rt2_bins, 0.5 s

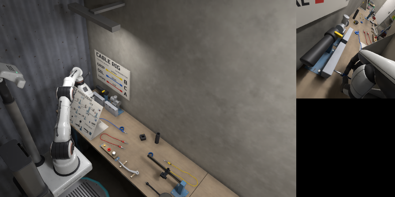R 563 440 40, 9 20 -98, -7 -98 -20, 0, tips 25 53 154, 27 79 156, 9 64 89, -14 61 79, -32 59 72. Base. Camera -222 -851 1439, 58 46 -68, 67 -74 8

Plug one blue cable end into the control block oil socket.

0 140 128 128 128 128 128 254 128 128 128 128 128 128 128 128 128 128 128 128 128 128 128 128 128 128
